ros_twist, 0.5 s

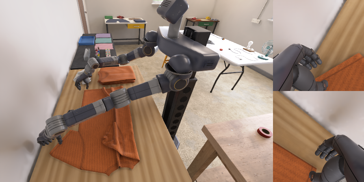R 627 -220 847, 0 0 -100, 100 -1 0, 40, tips 15 20 124, 21 74 126, 4 74 126, -12 75 122, -28 77 109. L 729 237 846, 0 0 -100, -84 54 0, 40, tips 15 -19 125, 21 -74 125, 4 -74 125, -12 -75 122, -28 -77 109. Base. Camera 411 699 1507, -20 -76 -62, -97 22 4

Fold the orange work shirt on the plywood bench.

right_twist: {linear: {x: 0.004, y: -0.002, z: -0.018}, angular: {x: 0.00, y: 0.00, z: 0.02}}
right_gripper: {position: 0.040}
right_thumb: {thumb_x: 0.000, thumb_y: 0.000, thumb_z: 0.000}
right_index: {index_x: 0.000, index_y: 0.000, index_z: 0.000}
right_middle: {middle_x: 0.000, middle_y: 0.000, middle_z: 0.000}
right_ring: {ring_x: 0.000, ring_y: 0.000, ring_z: 0.000}
right_little: {little_x: 0.000, little_y: 0.000, little_z: 0.000}
left_twist: {linear: {x: 0.006, y: -0.003, z: -0.018}, angular: {x: 0.00, y: 0.00, z: 0.00}}
left_gripper: {position: 0.040}
left_thumb: {thumb_x: 0.000, thumb_y: 0.000, thumb_z: 0.000}
left_index: {index_x: 0.000, index_y: 0.000, index_z: 0.000}
left_middle: {middle_x: 0.000, middle_y: 0.000, middle_z: 0.000}
left_ring: {ring_x: 0.000, ring_y: 0.000, ring_z: 0.000}
left_little: {little_x: 0.000, little_y: 0.000, little_z: 0.000}
cmd_vel: {linear: {x: 0.000, y: 0.000}, angular: {z: 0.000}}
